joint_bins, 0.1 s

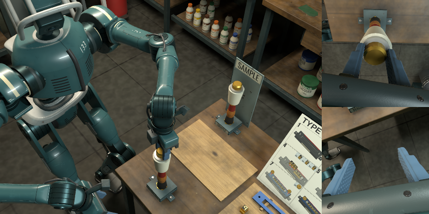R joints 78 61 -74 97 -77 72 -39, 503 -238 158, 16 48 -86, 95 -31 0, 72. L joints 103 0 -89 54 -80 97 122, 541 -22 241, 0 -2 -100, 92 -39 1, 36. Torso joints 381. Base. Camera 930 -503 1168, -41 50 -76, 77 63 0

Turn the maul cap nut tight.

128 128 128 128 128 128 128 167 127 128 130 128 126 129 84 0 128 128 128 128
